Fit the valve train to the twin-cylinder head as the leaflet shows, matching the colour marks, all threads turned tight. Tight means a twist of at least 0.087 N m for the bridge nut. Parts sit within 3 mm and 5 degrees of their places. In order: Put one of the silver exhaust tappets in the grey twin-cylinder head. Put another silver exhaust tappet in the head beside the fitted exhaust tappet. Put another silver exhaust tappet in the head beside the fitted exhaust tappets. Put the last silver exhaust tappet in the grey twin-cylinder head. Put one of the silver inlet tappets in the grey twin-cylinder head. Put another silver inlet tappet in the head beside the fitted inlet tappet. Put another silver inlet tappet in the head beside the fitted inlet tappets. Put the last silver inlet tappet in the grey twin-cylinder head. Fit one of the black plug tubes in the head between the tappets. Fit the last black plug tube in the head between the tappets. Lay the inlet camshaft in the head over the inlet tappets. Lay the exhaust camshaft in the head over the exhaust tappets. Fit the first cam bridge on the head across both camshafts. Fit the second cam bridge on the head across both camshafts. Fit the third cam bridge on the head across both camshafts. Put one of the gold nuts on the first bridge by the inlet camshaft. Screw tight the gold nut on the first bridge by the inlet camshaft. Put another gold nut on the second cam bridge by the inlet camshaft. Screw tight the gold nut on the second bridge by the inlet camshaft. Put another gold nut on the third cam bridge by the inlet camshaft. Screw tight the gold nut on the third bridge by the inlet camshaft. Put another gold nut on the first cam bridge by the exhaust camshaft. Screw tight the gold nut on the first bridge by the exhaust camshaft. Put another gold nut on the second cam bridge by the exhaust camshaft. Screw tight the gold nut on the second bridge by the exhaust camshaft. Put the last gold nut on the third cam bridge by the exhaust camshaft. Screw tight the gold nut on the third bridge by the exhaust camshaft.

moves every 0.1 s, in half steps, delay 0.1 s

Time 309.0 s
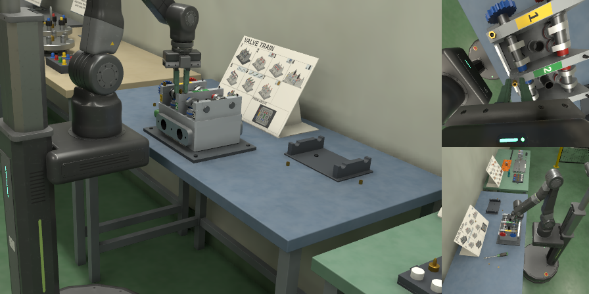C521 R477632700500600500592500540017e426501672

R501500498500388500500
R501498498500390500500
R500498500500390500500
R500500500500388500500
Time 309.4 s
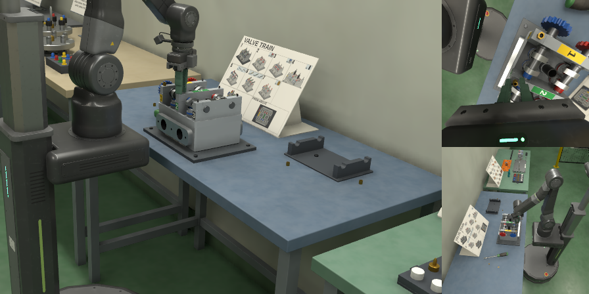C521 R477632700500600500532500595017e426501672

R498500499500392500490
R500500500500408500500
R500500500500428500500
R500500500500460500500
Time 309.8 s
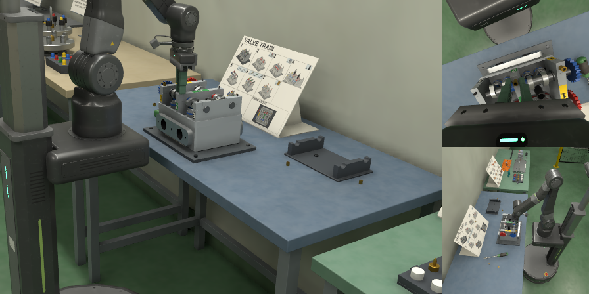C521 R477632700500600500451500587015e427501672

R498500499500486500500
hold
R498500499500500500497
hold
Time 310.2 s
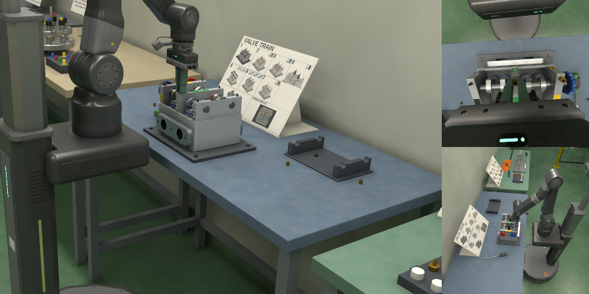C521 R477632700500600500441500581009e427501672

hold
R498500499500550500500
R498500499500598500500
R498500499500616500500
R498500499500616500500
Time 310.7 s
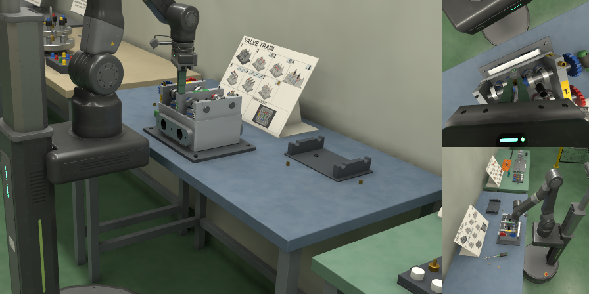C521 R477632700500600500483500598009e426501672

R498500499500616500500
R500500500500618500500
R499500502500616500500
R499500502500616500500
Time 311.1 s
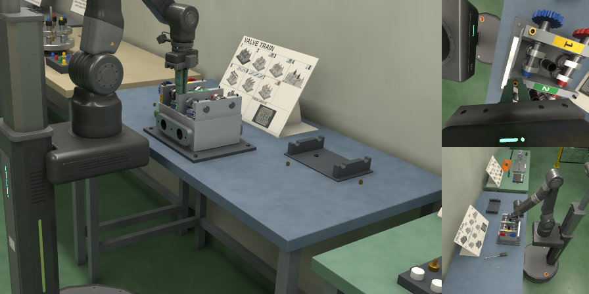C521 R477632700500600500572500569009e426501672

R499500502500616500500
R501500503500616500500
R501500503500616500500
R501500503500616500500
